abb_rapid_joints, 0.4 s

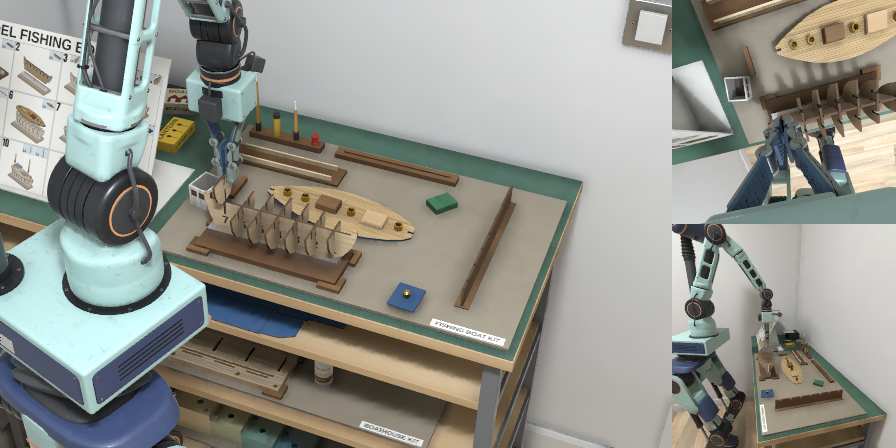R joints 0 15 20 131 -8 36 10, 363 113 949, 0 0 -100, 29 -96 0, 3. Torso joints 378. Camera -630 -931 2017, 60 49 -64, 64 -77 0
MoveAbsJ [-0.5,14.8,19.9,130.5,-8.5,35.8,9.5], vmax, fine, tool0;
g_MoveTo 2.6;
Set_torso [378.2];

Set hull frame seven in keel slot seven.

MoveAbsJ [-2.6,19.4,17.9,131.3,-11.9,30.7,12.6], vmax, fine, tool0;
g_MoveTo 0.0;
